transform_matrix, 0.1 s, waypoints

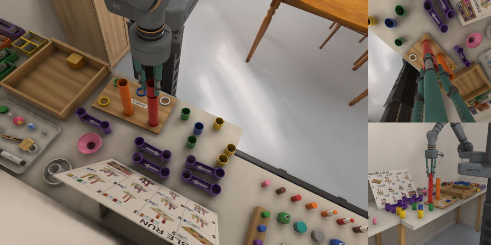R 364 202 248, 0 0 -100, 100 -5 0, 35. Base. Camera 747 394 791, -49 -9 -87, -36 93 11
matrix: 0.046 0.999 0.003 0.364 0.999 -0.047 0.004 0.202 0.004 0.003 -1.000 0.248; gripper: 0.035
base: 0.000 0.000 0.000

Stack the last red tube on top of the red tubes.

matrix: 0.049 0.999 0.004 0.364 0.999 -0.049 0.005 0.202 0.005 0.003 -1.000 0.242; gripper: 0.029
